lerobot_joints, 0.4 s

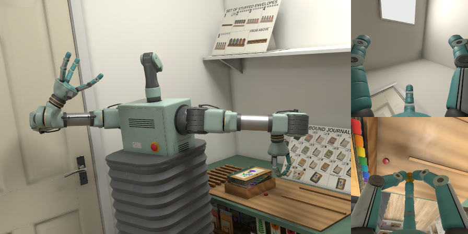R joints 76 66 -89 114 -130 98 -43, 418 -355 125, 1 0 -100, -47 -88 0, 13, tips 0 -13 146, 12 7 146, -13 7 146. L joints 82 142 83 106 -82 86 -95, -263 77 720, 53 -39 75, 43 -64 -64, 142, tips 0 82 147, 71 -41 147, -71 -41 147. Torso joints 443. Base. Camera -1237 -1199 756, 74 64 -17, 64 -76 -11
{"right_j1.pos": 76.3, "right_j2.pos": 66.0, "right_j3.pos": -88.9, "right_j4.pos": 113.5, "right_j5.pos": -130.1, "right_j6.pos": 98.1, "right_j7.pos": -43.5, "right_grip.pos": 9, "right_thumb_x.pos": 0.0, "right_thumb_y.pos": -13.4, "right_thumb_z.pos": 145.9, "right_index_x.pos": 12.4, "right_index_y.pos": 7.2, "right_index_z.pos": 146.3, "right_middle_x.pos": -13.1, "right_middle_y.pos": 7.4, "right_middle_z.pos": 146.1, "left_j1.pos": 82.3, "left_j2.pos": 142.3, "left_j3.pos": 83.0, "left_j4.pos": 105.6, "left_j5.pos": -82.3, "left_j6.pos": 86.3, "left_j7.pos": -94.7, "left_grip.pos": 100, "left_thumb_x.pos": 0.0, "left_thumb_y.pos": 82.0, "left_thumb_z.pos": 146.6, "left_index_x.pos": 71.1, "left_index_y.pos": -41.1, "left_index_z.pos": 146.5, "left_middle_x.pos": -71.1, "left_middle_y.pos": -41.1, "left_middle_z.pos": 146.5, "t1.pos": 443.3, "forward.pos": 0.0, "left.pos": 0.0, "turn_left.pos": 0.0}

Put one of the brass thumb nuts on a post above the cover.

{"right_j1.pos": 84.5, "right_j2.pos": 51.7, "right_j3.pos": -97.7, "right_j4.pos": 121.0, "right_j5.pos": -129.1, "right_j6.pos": 97.8, "right_j7.pos": -77.2, "right_grip.pos": 0, "right_thumb_x.pos": 0.0, "right_thumb_y.pos": -5.6, "right_thumb_z.pos": 142.1, "right_index_x.pos": 2.3, "right_index_y.pos": 1.0, "right_index_z.pos": 140.9, "right_middle_x.pos": -2.8, "right_middle_y.pos": 1.9, "right_middle_z.pos": 140.7, "left_j1.pos": 82.2, "left_j2.pos": 142.4, "left_j3.pos": 83.0, "left_j4.pos": 105.5, "left_j5.pos": -82.4, "left_j6.pos": 86.3, "left_j7.pos": -94.8, "left_grip.pos": 100, "left_thumb_x.pos": 0.0, "left_thumb_y.pos": 82.0, "left_thumb_z.pos": 146.6, "left_index_x.pos": 71.1, "left_index_y.pos": -41.1, "left_index_z.pos": 146.5, "left_middle_x.pos": -71.1, "left_middle_y.pos": -41.1, "left_middle_z.pos": 146.5, "t1.pos": 442.4, "forward.pos": 0.0, "left.pos": 0.0, "turn_left.pos": 0.0}
